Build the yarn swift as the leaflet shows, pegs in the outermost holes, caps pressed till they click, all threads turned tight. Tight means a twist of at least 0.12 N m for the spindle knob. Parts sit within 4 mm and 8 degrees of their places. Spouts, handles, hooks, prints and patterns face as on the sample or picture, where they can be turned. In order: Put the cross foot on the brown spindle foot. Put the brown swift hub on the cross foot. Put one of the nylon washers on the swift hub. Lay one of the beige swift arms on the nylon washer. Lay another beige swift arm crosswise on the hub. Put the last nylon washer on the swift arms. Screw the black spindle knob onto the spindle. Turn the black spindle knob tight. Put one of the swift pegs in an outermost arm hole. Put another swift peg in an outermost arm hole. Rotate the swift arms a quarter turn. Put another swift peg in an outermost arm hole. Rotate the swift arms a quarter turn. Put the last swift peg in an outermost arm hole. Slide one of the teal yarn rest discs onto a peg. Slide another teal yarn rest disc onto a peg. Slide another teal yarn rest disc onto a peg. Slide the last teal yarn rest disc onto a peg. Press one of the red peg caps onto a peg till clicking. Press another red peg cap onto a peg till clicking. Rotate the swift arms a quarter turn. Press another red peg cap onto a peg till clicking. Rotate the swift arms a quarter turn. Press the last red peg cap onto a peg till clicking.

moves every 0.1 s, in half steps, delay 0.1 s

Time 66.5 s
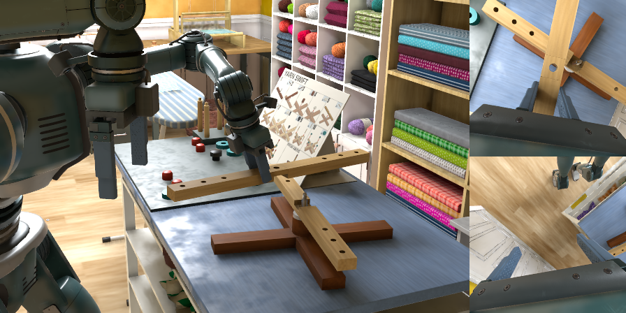C519 R466572432500600500516500599110e396524406 L519621564529594515544501410036e476562625

L566516469499546496500
L541528482499530496500
L517534496500514498500
L505524503
hold
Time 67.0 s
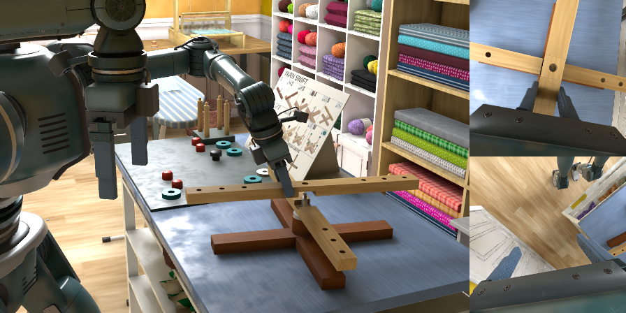C519 R466572432500600500516500599110e396524406 L528627559533594507520500402036e478565622

hold
hold
L500504502501498498500
L500512502
L500516502
L500514502
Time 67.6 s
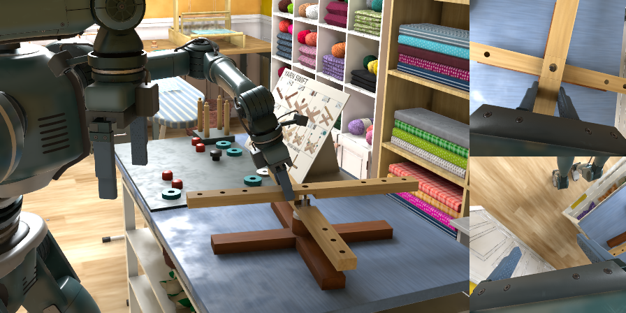C519 R466572432500600500516500599110e396524406 L528629560533594508521500402036e478567622

L500508500
hold
hold
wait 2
L500500500
L498504499
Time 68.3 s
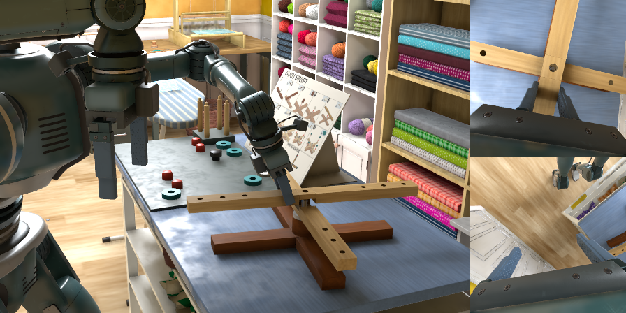C519 R466572432500600500516500599110e396524406 L529631560533594508521500402036e478567622

L498510500
L500512500
L500510500
L500506500
hold
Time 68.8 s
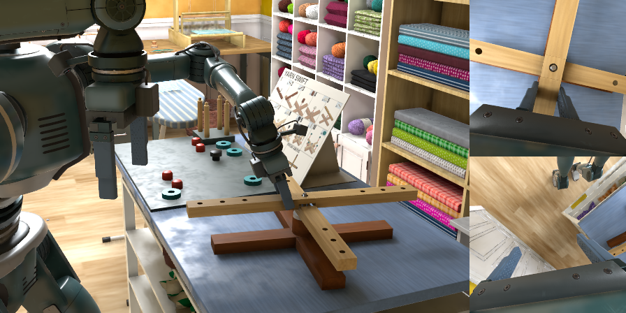C519 R466572432500600500516500599110e396524406 L528634560533594508521500402036e478568622

L500498500
hold
L500500500
L500510500
L500518500
L500514500
hold
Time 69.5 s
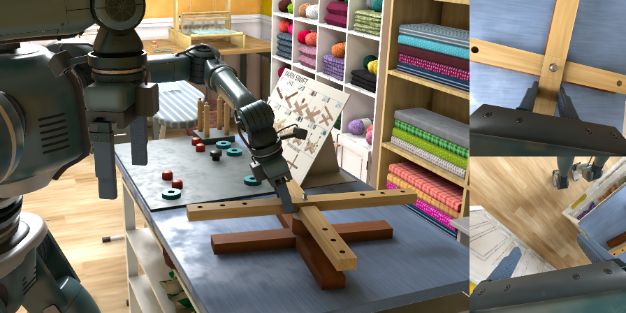C519 R466572432500600500516500599110e396524406 L529636560533594508521500402036e478570622

hold
hold
L498502499
L500506500500500500513
L500504500
hold
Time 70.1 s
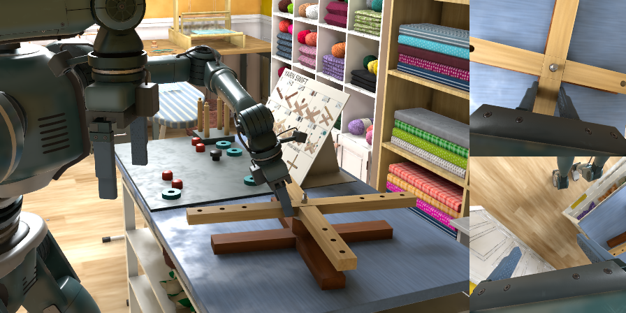C519 R466572432500600500516500599110e396524406 L529638560533594508521500402046e478570622

hold
L500498500
L500484500
L499464502
L496442517500498498500e486470520
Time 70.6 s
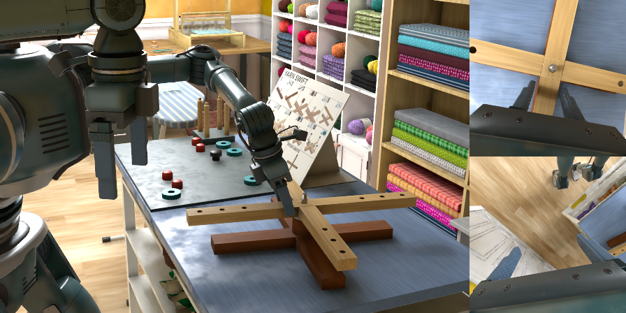C519 R466572432500600500516500599110e396524406 L528634560533594508521500402049e478569622

L495432538500496498500e476468535
L490450568501494496500e460480553
L486474592503494495512e445492567
L483494605503494495500e434502572
L485500605501494496500
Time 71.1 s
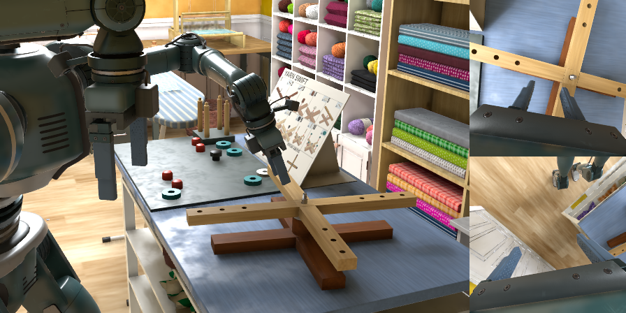C519 R466572432500600500516500599110e396524406 L525624579537593510526500403060e466565637

L485506605501494496500
L487504606500494494500
L490502608502494493500
L491502605503496495500
L491504605503496495500
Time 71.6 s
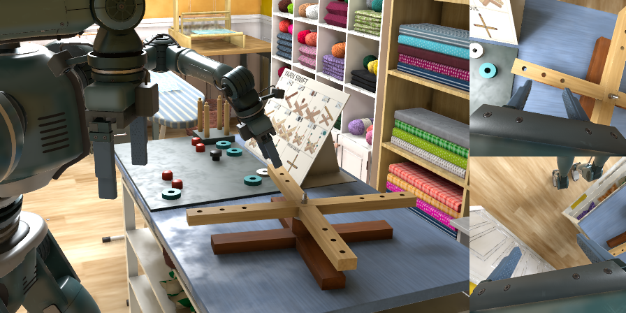C519 R466572432500600500516500599110e396524406 L522624605540591513530500405061e449567649

L494504607502496493500
L494506609502496493500
L496510606502496493500
L498516606504496491500
L500520605504496491500
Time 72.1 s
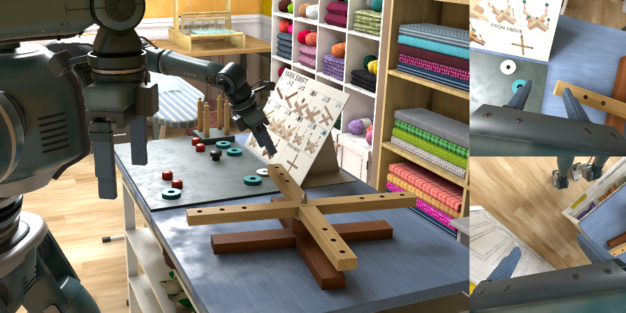C519 R466572432500600500516500599110e396524406 L520626634545588516533500406061e430570657

L501526603504496491500
L502534600504496491500e469506501
L502546590504496491500e482508500
L502554574504494491500e494504500
L501552545e503500497
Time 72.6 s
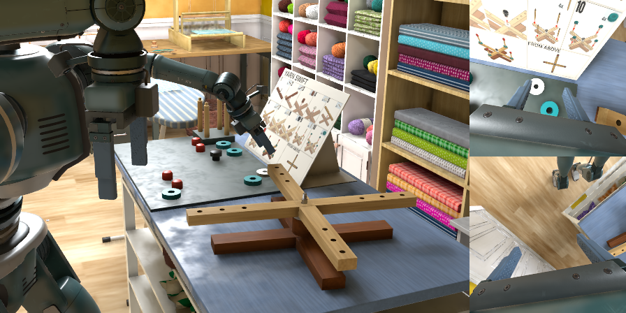C519 R466572432500600500516500599110e396524406 L521638661552583521537500407061e420572658

L501544520501498498500e508500498
L501524506
hold
hold
L498512500
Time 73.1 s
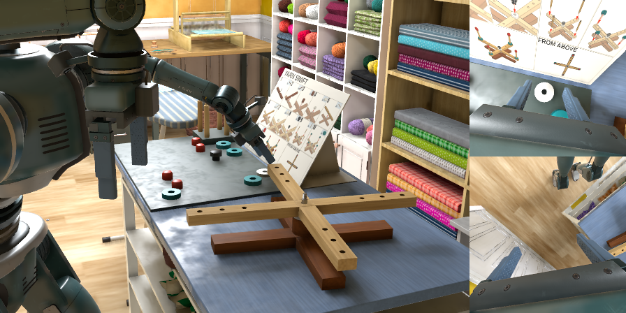C519 R466572432500600500516500599110e396524406 L521644664553582522538500408061e422572658

L496526501
L497536503
L499538502
L500534500
L500528498
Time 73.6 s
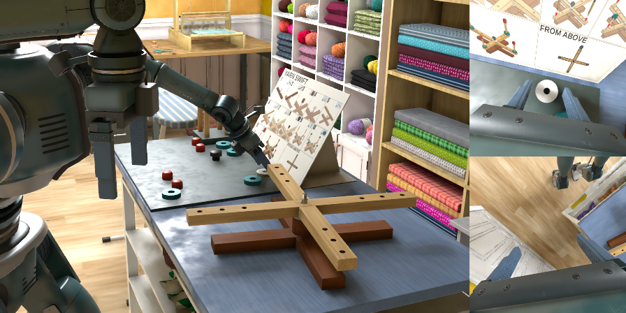C519 R466572432500600500516500599110e396524406 L520651664553582522538500408061e424572658

L498516500
hold
L500500500
L500500500500500500460
L500500500500500500460
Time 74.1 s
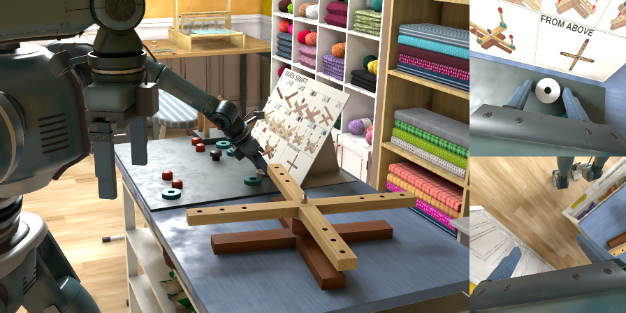C519 R466572432500600500516500599110e396524406 L520654664553582522538500408056e426572658

L500500500500500500460
L500500500500500500460
L500496500500500500490
L500482500500500500490
L501462498500500500490
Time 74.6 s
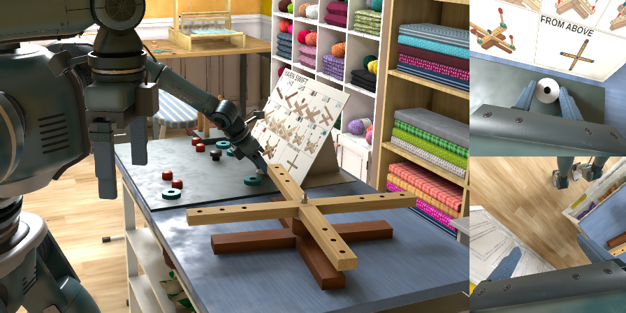C519 R466572432500600500516500599110e396524406 L520653664553582522538500408046e425572658

L502440491
L502426483
L505426455
L509432428500502500500
L510444409
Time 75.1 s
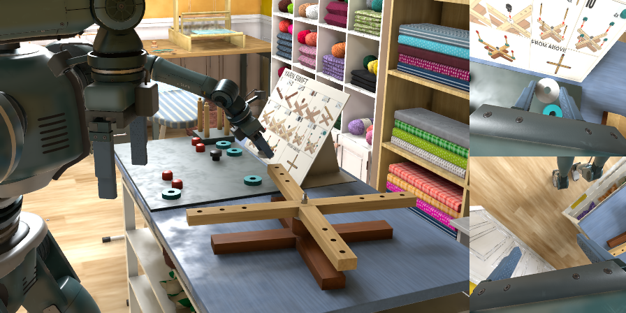C519 R466572432500600500516500599110e396524406 L521637657553582522538500408046e421571658

L511454402499502502500
L514464398
L515472397
L517476395
Re502500500 L517480395e571486478
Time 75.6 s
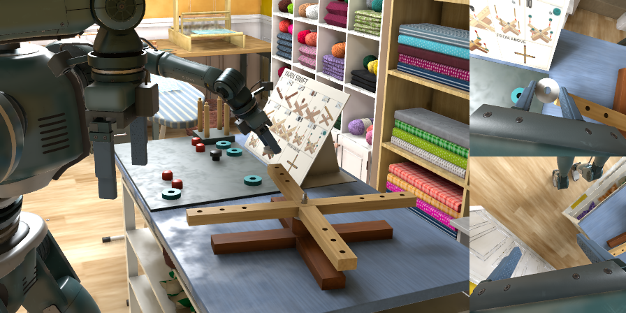C519 R466572432500600500516500599110e396524406 L524626631552583521537500407046e430571657

L517484395
L519484396500502500500
L518490392
L523490393500502500500
L523490393
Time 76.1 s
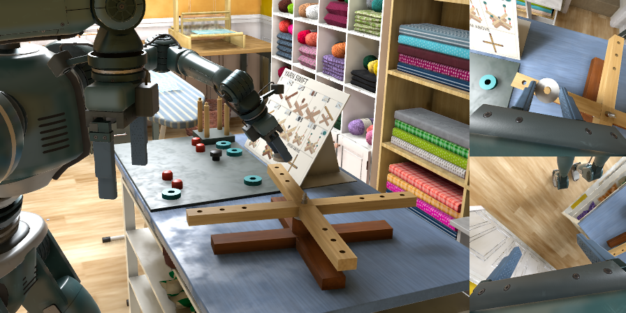C519 R466572432500600500516500599110e396524406 L530621599553582521536500407046e455567646

L523490395500502500500e578484439
L523490395e575480430
L525492395500502498500
L524500399500502498500
L522510408500504500500
